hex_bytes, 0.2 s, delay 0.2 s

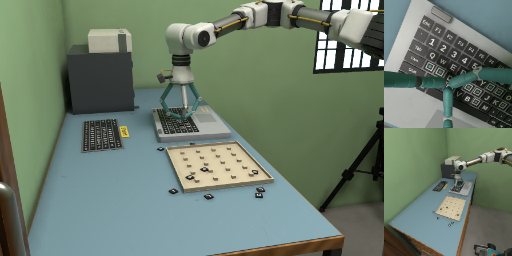R -35 395 1177, 0 100 0, -17 0 98, 6, tips 0 -10 167, 8 4 166, -8 5 166. Base. Camera 415, 0 33 95, 100 0 0

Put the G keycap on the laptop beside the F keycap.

8D95AA8027F87F943ADDC8007F47FF800800800800800800801806800
